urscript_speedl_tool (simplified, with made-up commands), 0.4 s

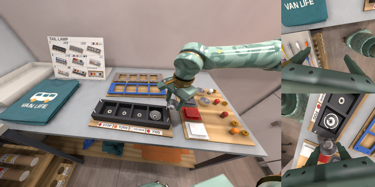R 150 337 268, 1 100 1, -54 0 84, 55. L -505 249 100, -1 100 0, 89 1 -46, 110. Base. Head -14 46. Camera 1243, 0 72 70, 100 0 0

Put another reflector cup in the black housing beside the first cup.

right: speedl(in_tool([0.223, 0.138, 0.003, 0.00, 0.01, 0.02]), a=5)
right: rq_move(134)
left: speedl(in_tool([0.000, 0.000, 0.000, 0.00, 0.00, 0.00]), a=5)
left: rq_move(0)
set_base([0.000, 0.000, 0.000])
set_head([0.00, 0.00])
